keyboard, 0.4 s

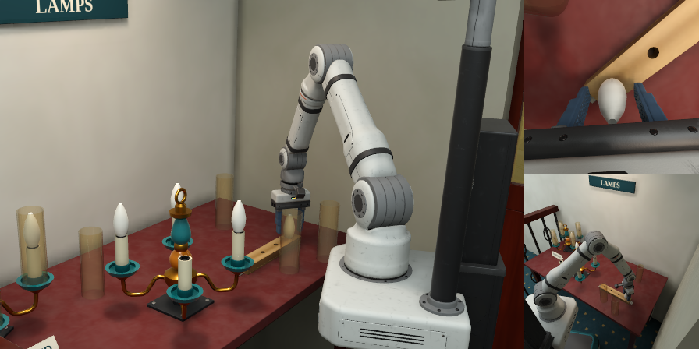R 112 753 1839, 0 100 -1, -94 0 -33, 57. Camera 809, 1 30 95, 100 -4 0

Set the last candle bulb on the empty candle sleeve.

> r1 x29
